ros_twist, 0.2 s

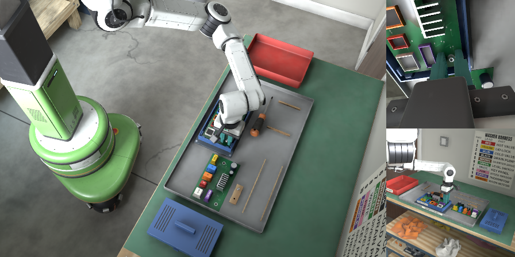R 732 -113 42, 0 0 -100, 98 -22 0, 16. Base. Camera 770 -750 1187, -13 49 -86, 97 24 -1

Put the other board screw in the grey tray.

twist: {linear: {x: 0.000, y: 0.000, z: 0.000}, angular: {x: 0.00, y: 0.00, z: 0.00}}
gripper: {position: 0.000}
cmd_vel: {linear: {x: 0.000, y: 0.000}, angular: {z: 0.00}}
